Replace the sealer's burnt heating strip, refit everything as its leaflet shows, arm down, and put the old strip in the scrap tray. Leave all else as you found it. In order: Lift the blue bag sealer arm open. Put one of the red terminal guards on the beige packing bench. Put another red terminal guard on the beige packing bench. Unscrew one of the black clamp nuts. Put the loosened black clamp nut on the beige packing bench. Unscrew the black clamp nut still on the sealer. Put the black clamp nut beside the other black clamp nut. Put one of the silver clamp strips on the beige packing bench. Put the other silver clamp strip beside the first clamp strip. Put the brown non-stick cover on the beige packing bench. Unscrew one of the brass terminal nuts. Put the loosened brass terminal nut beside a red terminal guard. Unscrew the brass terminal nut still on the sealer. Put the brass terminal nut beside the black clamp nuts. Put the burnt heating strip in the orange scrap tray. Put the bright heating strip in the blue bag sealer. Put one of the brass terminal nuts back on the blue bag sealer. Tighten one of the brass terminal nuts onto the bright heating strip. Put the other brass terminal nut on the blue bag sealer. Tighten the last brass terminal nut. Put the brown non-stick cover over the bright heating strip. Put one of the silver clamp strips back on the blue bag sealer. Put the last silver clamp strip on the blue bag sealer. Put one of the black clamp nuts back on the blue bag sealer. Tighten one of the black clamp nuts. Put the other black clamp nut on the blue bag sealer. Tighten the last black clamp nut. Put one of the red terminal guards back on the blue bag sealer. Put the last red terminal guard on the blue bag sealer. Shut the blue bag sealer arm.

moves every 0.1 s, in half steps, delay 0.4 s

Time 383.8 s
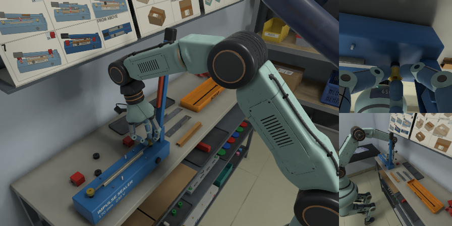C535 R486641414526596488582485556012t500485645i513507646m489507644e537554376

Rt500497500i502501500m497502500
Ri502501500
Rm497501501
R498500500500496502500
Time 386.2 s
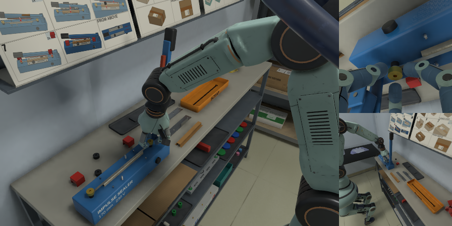C535 R487640412484595525401484497024t500480647i517510646m483510646e561535359

Rt500502500i499499500m502499500
Rt500505500i496498500m504498500
hold
Ri496498500m500501500
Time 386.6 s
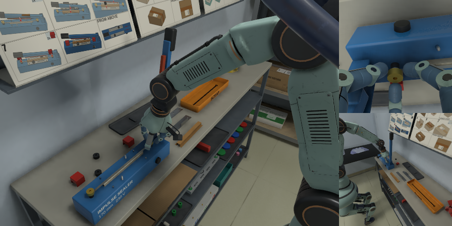C535 R487641413478595520406484469024t500480647i517510646m483510646e561535360

Rt500504498i495497498m506497497
Rt500510494i489493493m514492492
R500500500500502500500t500511494i488493492m515491491
R498500498500528500500i489494493m514492492
R496500496500566500500m513492493
R494500495500588500500
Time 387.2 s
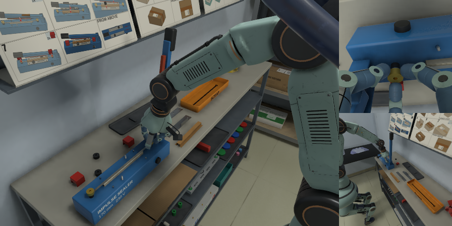C535 R487641413478595520406485469017t500484647i513508646m485509646e561535360

R494502497500594500500t500511495i487495493m513490493
R494504499500596500500t500510495i488496494m509493495
R494504501500598498500t500511494i488496493m510492494
R494504501500596498500t500511494i487495493m511491493
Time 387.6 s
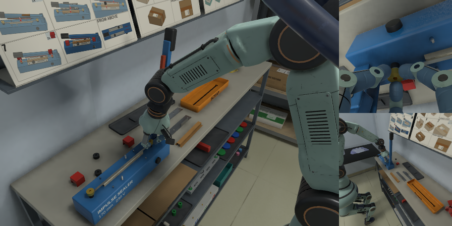C535 R487641413485595526401484501013t500485646i513506645m488508644e560535360

R496504504500594500500t500512494i486494492m512491493
R496504504498594502500t500513493i485494491m514490491
R497504506498596500500
R497504506498596500500
